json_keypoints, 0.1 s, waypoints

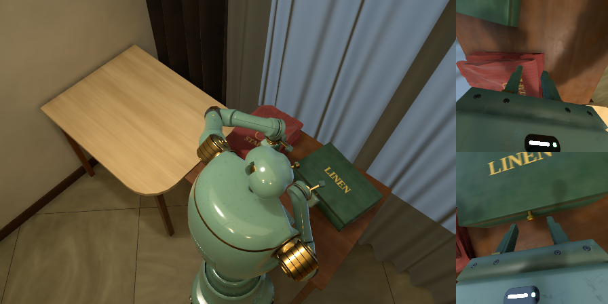R 409 -13 129, 58 0 -82, 0 -100 -1, 59. L 364 234 201, 10 0 -99, -99 0 -10, 38. Base. Camera -325 -385 1615, 31 44 -84, 83 -56 2
{"right": {"points": [339.5, -13.5, 226.9, 409.0, 26.4, 129.2, 408.7, -52.8, 128.8]}, "left": {"points": [351.6, 234.8, 320.4, 334.9, 234.5, 198.1, 392.9, 234.4, 204.0]}, "base": [0.0, 0.0, 0.000]}

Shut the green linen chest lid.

{"right": {"points": [324.1, -29.0, 271.5, 393.9, 10.8, 173.8, 393.4, -69.2, 173.6]}, "left": {"points": [353.3, 234.7, 320.7, 335.1, 234.2, 198.5, 393.8, 234.1, 204.0]}, "base": [0.0, 0.1, 0.000]}
